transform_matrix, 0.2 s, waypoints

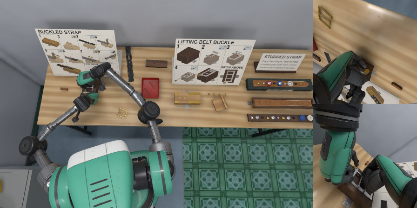R 604 149 66, -1 26 -97, -3 96 26, 0, tips 21 44 81, 17 48 125, 6 43 74, -10 40 66, -22 38 60. L 560 156 49, 71 48 -52, 11 64 76, 12, tips 16 -27 124, 16 -63 125, 7 -44 65, -10 -42 57, -22 -41 52. Base. Camera 121 -187 1149, 28 -5 -96, -16 -99 1
right matrix: -0.999 -0.032 -0.010 0.604 -0.033 0.965 0.262 0.149 0.001 0.262 -0.965 0.066; gripper: 0.000; thumb: 0.021 0.044 0.081; index: 0.017 0.048 0.125; middle: 0.006 0.043 0.074; ring: -0.010 0.040 0.066; little: -0.022 0.038 0.060
left matrix: -0.697 0.111 0.708 0.560 0.593 0.645 0.482 0.156 -0.404 0.756 -0.515 0.049; gripper: 0.012; thumb: 0.016 -0.027 0.124; index: 0.016 -0.063 0.125; middle: 0.007 -0.044 0.065; ring: -0.010 -0.042 0.057; little: -0.022 -0.041 0.052
base: 0.000 0.000 0.000

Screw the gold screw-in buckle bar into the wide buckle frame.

right matrix: -0.999 -0.030 -0.012 0.605 -0.032 0.967 0.253 0.148 0.004 0.253 -0.967 0.059; index: 0.018 0.045 0.124
left matrix: -0.697 0.111 0.708 0.561 0.592 0.645 0.483 0.156 -0.403 0.756 -0.515 0.048; gripper: 0.016; thumb: 0.015 -0.024 0.124; index: 0.015 -0.068 0.125; middle: 0.007 -0.044 0.071; ring: -0.010 -0.041 0.062; little: -0.021 -0.040 0.057
